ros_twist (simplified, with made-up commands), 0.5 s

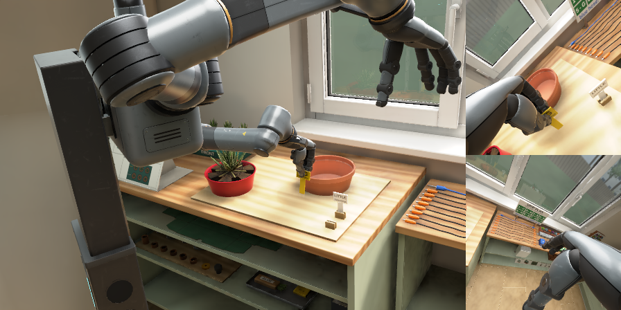R 382 -449 1290, 0 0 -100, 100 0 0, 96, tips 17 -13 122, 29 106 123, 6 107 125, -18 107 121. L 482 36 931, 1 6 -100, -93 -37 -3, 0, tips 17 -37 123, 24 -53 125, 6 -51 125, -13 -40 59. Base. Camera -189 -998 1520, 37 84 -39, 89 -44 -10

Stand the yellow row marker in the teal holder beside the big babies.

right_twist: {linear: {x: 0.000, y: 0.000, z: 0.000}, angular: {x: 0.00, y: 0.00, z: 0.00}}
right_gripper: {position: 0.096}
right_thumb: {thumb_x: 0.000, thumb_y: 0.000, thumb_z: 0.000}
right_index: {index_x: 0.000, index_y: 0.000, index_z: 0.000}
right_middle: {middle_x: 0.000, middle_y: 0.000, middle_z: 0.000}
right_ring: {ring_x: 0.000, ring_y: 0.000, ring_z: 0.000}
left_twist: {linear: {x: -0.002, y: 0.237, z: 0.005}, angular: {x: 0.25, y: -0.14, z: -0.51}}
left_gripper: {position: 0.000}
left_thumb: {thumb_x: 0.000, thumb_y: 0.000, thumb_z: 0.000}
left_index: {index_x: 0.000, index_y: 0.000, index_z: 0.000}
left_middle: {middle_x: 0.000, middle_y: 0.000, middle_z: 0.000}
left_ring: {ring_x: 0.000, ring_y: -0.002, ring_z: -0.003}
cmd_vel: {linear: {x: 0.000, y: 0.000}, angular: {z: 0.000}}
